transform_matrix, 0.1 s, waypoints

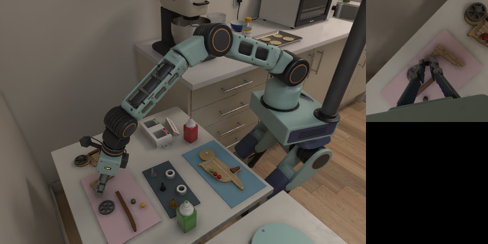R 752 150 41, 37 -8 -93, -21 -98 0, 14. Base. Camera 631 734 703, -21 -77 -60, -96 27 -1
matrix: 0.906 -0.206 0.370 0.752 -0.191 -0.979 -0.077 0.150 0.378 -0.001 -0.926 0.041; gripper: 0.014
base: 0.000 0.000 0.000

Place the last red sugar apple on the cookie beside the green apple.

matrix: 0.905 -0.213 0.369 0.729 -0.196 -0.977 -0.083 0.148 0.378 0.003 -0.926 0.068; gripper: 0.010
